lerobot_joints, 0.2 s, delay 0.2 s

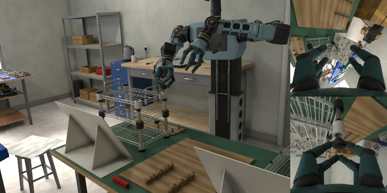R joints 27 19 -34 120 18 -92 -63, 522 -80 307, 61 19 -77, -30 95 0, 26, tips 19 -21 130, 19 21 131, -19 5 125, -19 -5 125. L joints 88 45 -78 110 68 -71 -109, 563 97 418, 56 -26 -79, 83 15 53, 54, tips 18 35 131, 19 -35 131, -19 -35 131, -19 35 131. Torso joints 827. Base. Camera 1654 733 627, -74 -62 -26, -62 78 -7
{"right_j1.pos": 27.2, "right_j2.pos": 19.5, "right_j3.pos": -34.2, "right_j4.pos": 120.2, "right_j5.pos": 17.8, "right_j6.pos": -92.1, "right_j7.pos": -63.2, "right_grip.pos": 23, "right_thumb_x.pos": 18.8, "right_thumb_y.pos": -20.7, "right_thumb_z.pos": 129.5, "right_index_x.pos": 18.6, "right_index_y.pos": 21.4, "right_index_z.pos": 130.7, "right_middle_x.pos": -18.6, "right_middle_y.pos": 5.3, "right_middle_z.pos": 125.2, "right_ring_x.pos": -18.6, "right_ring_y.pos": -4.9, "right_ring_z.pos": 125.4, "left_j1.pos": 88.5, "left_j2.pos": 45.2, "left_j3.pos": -77.9, "left_j4.pos": 109.5, "left_j5.pos": 68.4, "left_j6.pos": -71.4, "left_j7.pos": -109.4, "left_grip.pos": 48, "left_thumb_x.pos": 18.2, "left_thumb_y.pos": 35.0, "left_thumb_z.pos": 131.4, "left_index_x.pos": 18.6, "left_index_y.pos": -35.1, "left_index_z.pos": 131.0, "left_middle_x.pos": -18.6, "left_middle_y.pos": -35.1, "left_middle_z.pos": 130.9, "left_ring_x.pos": -18.6, "left_ring_y.pos": 35.3, "left_ring_z.pos": 131.3, "t1.pos": 826.5, "forward.pos": 0.0, "left.pos": 0.0, "turn_left.pos": 0.0}

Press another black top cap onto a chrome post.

{"right_j1.pos": 26.4, "right_j2.pos": 19.8, "right_j3.pos": -34.3, "right_j4.pos": 120.1, "right_j5.pos": 17.6, "right_j6.pos": -91.0, "right_j7.pos": -63.3, "right_grip.pos": 10, "right_thumb_x.pos": 18.8, "right_thumb_y.pos": 3.9, "right_thumb_z.pos": 118.7, "right_index_x.pos": 18.6, "right_index_y.pos": -17.6, "right_index_z.pos": 109.5, "right_middle_x.pos": -18.6, "right_middle_y.pos": -14.0, "right_middle_z.pos": 111.9, "right_ring_x.pos": -18.6, "right_ring_y.pos": 14.8, "right_ring_z.pos": 112.9, "left_j1.pos": 88.5, "left_j2.pos": 45.2, "left_j3.pos": -77.9, "left_j4.pos": 109.5, "left_j5.pos": 68.4, "left_j6.pos": -71.3, "left_j7.pos": -109.4, "left_grip.pos": 48, "left_thumb_x.pos": 18.2, "left_thumb_y.pos": 35.0, "left_thumb_z.pos": 131.4, "left_index_x.pos": 18.6, "left_index_y.pos": -35.0, "left_index_z.pos": 131.2, "left_middle_x.pos": -18.6, "left_middle_y.pos": -35.1, "left_middle_z.pos": 130.8, "left_ring_x.pos": -18.6, "left_ring_y.pos": 35.5, "left_ring_z.pos": 131.5, "t1.pos": 826.5, "forward.pos": 0.2, "left.pos": -0.2, "turn_left.pos": 0.0}
